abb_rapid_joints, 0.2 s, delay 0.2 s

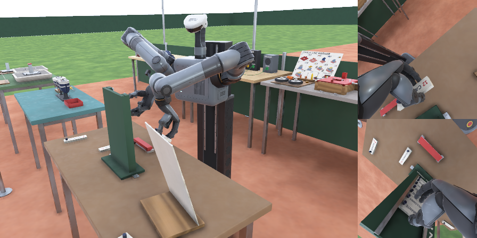R joints 125 39 -103 100 -105 76 100, 578 -14 268, 97 -24 -6, -7 -4 -100, 44, tips 16 16 124, 26 77 125, 6 77 125, -13 40 64. L joints 109 62 -113 86 -56 81 16, 556 168 159, 42 -16 -89, 86 -25 45, 27, tips 16 -24 124, 25 -68 125, 6 -68 125, -14 -43 56. Torso joints 585. Base. Camera 1345 895 612, -73 -60 -34, -63 78 -3
T_ROB_R: MoveAbsJ [124.6,39.5,-102.7,100.0,-104.8,75.9,100.0], vmax, fine, tool0;
T_ROB_R: g_MoveTo 43.8;
T_ROB_R: Set_thumb [16.4,16.4,123.8];
T_ROB_R: Set_index [26.2,76.6,124.6];
T_ROB_R: Set_middle [5.6,76.9,124.5];
T_ROB_R: Set_ring [-13.1,39.9,64.1];
T_ROB_L: MoveAbsJ [109.4,61.6,-113.5,85.7,-56.1,80.9,15.7], vmax, fine, tool0;
T_ROB_L: g_MoveTo 27.2;
T_ROB_L: Set_thumb [16.2,-23.9,123.6];
T_ROB_L: Set_index [25.4,-67.7,124.9];
T_ROB_L: Set_middle [5.6,-67.6,124.8];
T_ROB_L: Set_ring [-13.6,-43.3,56.1];
Set_torso [585.1];
Set_base [0.0,0.0,0.0];

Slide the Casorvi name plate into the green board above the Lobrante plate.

T_ROB_R: MoveAbsJ [123.1,55.5,-103.2,110.6,-97.9,71.9,79.0], vmax, fine, tool0;
T_ROB_R: g_MoveTo 44.5;
T_ROB_R: Set_thumb [16.5,16.1,123.9];
T_ROB_R: Set_index [25.8,76.4,124.6];
T_ROB_R: Set_middle [5.6,76.5,124.5];
T_ROB_R: Set_ring [-13.3,39.9,65.8];
T_ROB_L: MoveAbsJ [117.2,68.9,-108.5,95.2,-60.7,73.5,23.2], vmax, fine, tool0;
T_ROB_L: g_MoveTo 12.7;
T_ROB_L: Set_thumb [17.4,-36.9,120.9];
T_ROB_L: Set_index [24.4,-61.1,123.5];
T_ROB_L: Set_middle [5.6,-60.8,122.6];
T_ROB_L: Set_ring [-13.4,-43.5,56.1];
Set_base [-0.1,0.0,0.0];
